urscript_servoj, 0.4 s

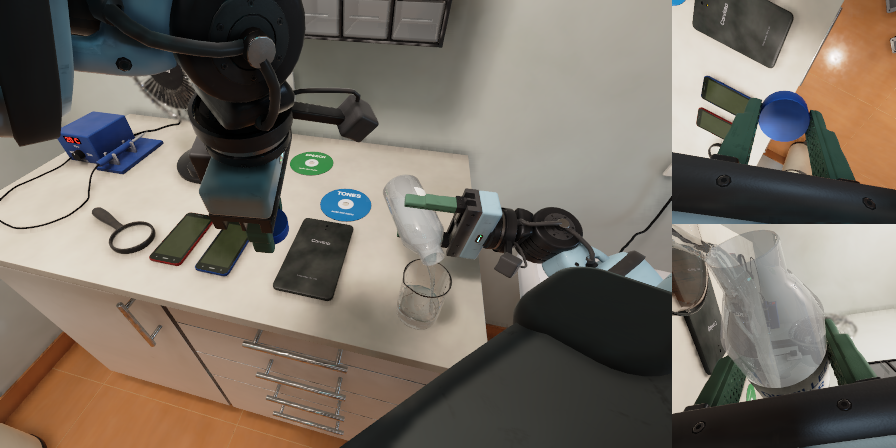R joints 0 42 26 120 -54 48 -164, 422 -334 134, 65 76 3, -9 4 100, 62. L joints 157 -5 -111 92 -56 65 140, 413 -107 238, 24 -8 -97, -80 55 -24, 40. Torso joints 448. Camera 161 -42 472, 63 -37 -69, -51 -86 0
servoj([-0.0033, 0.7308, 0.4559, 2.0926, -0.9504, 0.8377, -2.8639]) # right
rq_move(111) # right
servoj([2.7487, -0.0813, -1.9340, 1.6035, -0.9769, 1.1279, 2.4506]) # left
rq_move(162) # left
set_torso([0.448])

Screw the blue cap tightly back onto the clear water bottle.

servoj([-0.0132, 0.7572, 0.4469, 2.0869, -0.9650, 0.8293, -2.7501]) # right
rq_move(128) # right
servoj([2.7516, -0.0806, -1.9321, 1.6035, -0.9762, 1.1295, 2.4507]) # left
rq_move(253) # left
